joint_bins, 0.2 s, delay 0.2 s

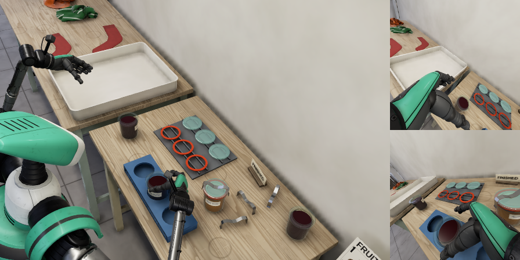R joints 59 71 -46 123 101 -40 47, 482 -93 126, -21 80 -56, 98 21 -8, 96, tips 15 -12 123, 24 103 125, 7 106 125, -10 41 66, -21 39 60. L joints 26 69 46 124 80 -99 88, 438 385 347, 51 -59 -63, -67 -73 14, 96, tips 15 12 123, 21 -106 124, 4 -106 125, -13 -107 122, -28 -104 102. Torso joints 157. Base. Camera -8 -814 1186, 48 56 -68, 78 -62 5

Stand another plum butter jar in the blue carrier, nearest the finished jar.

128 142 133 124 119 135 148 255 128 128 128 128 128 128 128 128 128 128 128 128 128 128 128 128 128 128 128 128 128 128 255 128 128 128 128 128 128 128 128 128 128 128 128 128 128 128 128 128 128 128
